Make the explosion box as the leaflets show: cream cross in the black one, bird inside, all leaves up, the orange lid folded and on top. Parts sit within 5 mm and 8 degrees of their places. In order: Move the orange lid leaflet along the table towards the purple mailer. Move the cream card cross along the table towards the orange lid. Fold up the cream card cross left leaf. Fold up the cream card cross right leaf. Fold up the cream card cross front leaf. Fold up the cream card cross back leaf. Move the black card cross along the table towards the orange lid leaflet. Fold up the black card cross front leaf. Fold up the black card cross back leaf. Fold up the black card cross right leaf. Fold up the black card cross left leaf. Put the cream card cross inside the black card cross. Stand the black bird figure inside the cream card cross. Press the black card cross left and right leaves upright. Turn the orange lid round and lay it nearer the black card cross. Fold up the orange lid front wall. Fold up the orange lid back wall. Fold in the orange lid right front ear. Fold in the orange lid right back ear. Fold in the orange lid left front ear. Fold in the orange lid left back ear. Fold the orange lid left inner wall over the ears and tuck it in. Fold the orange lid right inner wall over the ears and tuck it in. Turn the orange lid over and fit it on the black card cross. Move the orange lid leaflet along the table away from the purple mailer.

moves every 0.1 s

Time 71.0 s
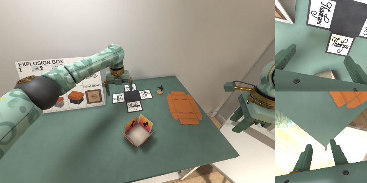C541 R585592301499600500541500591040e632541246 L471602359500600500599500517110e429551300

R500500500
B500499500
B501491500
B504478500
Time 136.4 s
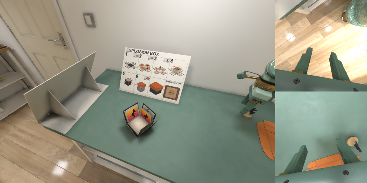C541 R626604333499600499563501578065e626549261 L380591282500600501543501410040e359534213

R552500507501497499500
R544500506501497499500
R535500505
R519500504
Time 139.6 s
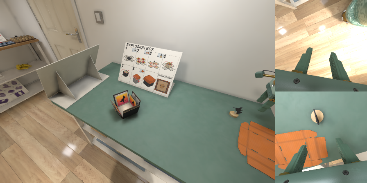C541 R647605336499600500560500580065e620549269 L379591282499600501543501410040e358534213

hold
hold
hold
hold
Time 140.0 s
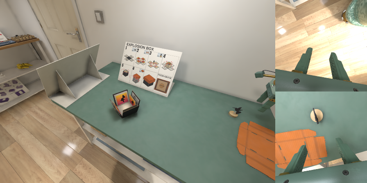C541 R647604336500600500560500580065e621549268 L380591282499600500543501410040e359534213

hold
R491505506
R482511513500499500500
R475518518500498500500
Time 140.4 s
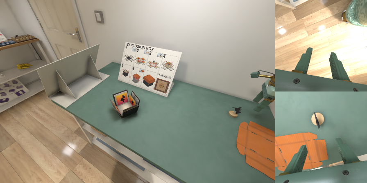C541 R643607338500600500560500580065e619550270 L379591282499600500543501410040e359534213

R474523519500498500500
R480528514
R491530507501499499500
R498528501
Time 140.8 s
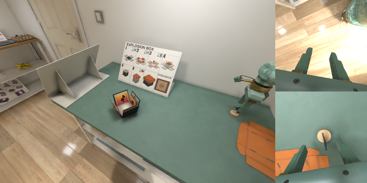C541 R635618344500600500558500581065e614556275 L380591282499600500543501410040e359534213

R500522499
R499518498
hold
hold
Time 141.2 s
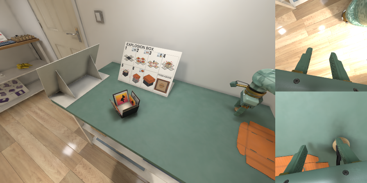C541 R635624344500600500558499582065e613558275 L379591282499600500543501410040e358534213

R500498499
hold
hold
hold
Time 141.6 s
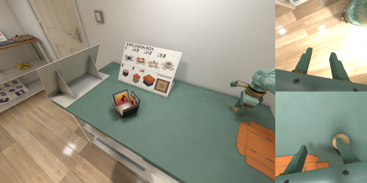C541 R635624344500600500558499582065e613558276 L379591282499600500543501410040e359534213

hold
R500486500
R502472498
R511462492
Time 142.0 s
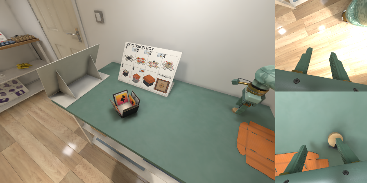C541 R635619344500600501558499582065e615556274 L379591282499600500543501410040e359534213

R520460485
R523467482
R521476484
R513488490
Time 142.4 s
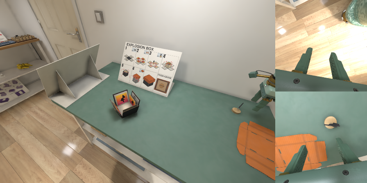C541 R644605338500600501558499582065e620551269 L379591282499600500543501410040e359534213

R505496496
hold
hold
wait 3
R501500500
